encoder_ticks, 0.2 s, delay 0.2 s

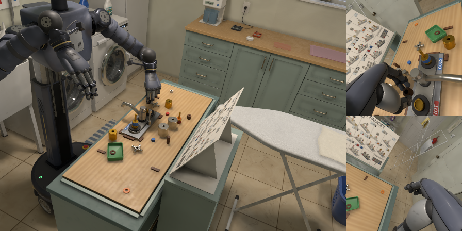R joints 83 57 -44 107 -110 103 -142, 528 -305 1259, 0 0 -100, 100 0 0, 96, tips 15 -12 123, 21 106 124, 4 106 125, -13 107 122, -28 104 102. L joints 36 40 -37 118 50 -79 12, 500 137 989, 0 0 -100, -78 62 0, 16, tips 15 -31 124, 24 -61 125, 7 -62 125, -10 -41 58, -21 -40 53. Torso joints 762. Base. Camera 1193 -857 1774, -39 72 -58, 83 55 12
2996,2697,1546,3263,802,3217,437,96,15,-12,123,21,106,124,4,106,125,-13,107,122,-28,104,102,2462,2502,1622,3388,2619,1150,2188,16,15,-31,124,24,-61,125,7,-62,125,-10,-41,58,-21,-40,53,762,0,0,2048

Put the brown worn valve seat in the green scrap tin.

2996,2697,1546,3264,802,3217,437,96,15,-12,123,21,106,124,4,106,125,-13,107,122,-28,104,102,2576,2343,1542,3299,2587,1091,2199,1,15,-35,123,24,-60,125,7,-60,125,-10,-41,60,-21,-40,54,762,0,0,2048
